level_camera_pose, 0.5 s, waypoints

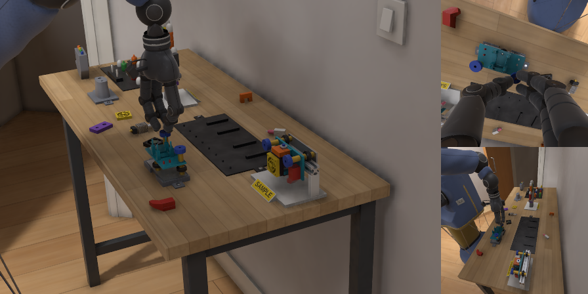R -161 653 1542, 1 100 0, -62 0 79, 4, tips 0 -13 177, 15 12 178, -15 14 178. Base. Camera 759, -2 42 91, 100 5 0
R460663635501600500438500579004t500500500i500500500m500500500 B500500500

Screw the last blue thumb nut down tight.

R460663636500600500400500500003m500499500
